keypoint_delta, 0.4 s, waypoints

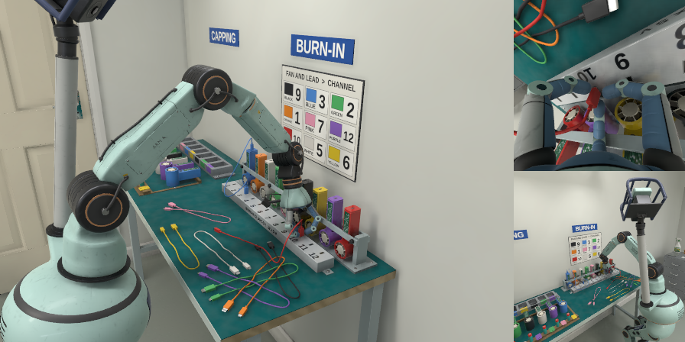R 130 645 1103, 16 95 -28, 54 15 83, 22, tips 0 -22 133, 11 7 128, -19 10 133. Base. Camera 683, 0 37 93, 100 1 0

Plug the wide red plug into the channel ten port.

R507485487487505506496505523t500502500i514508508m500500500 B500500500
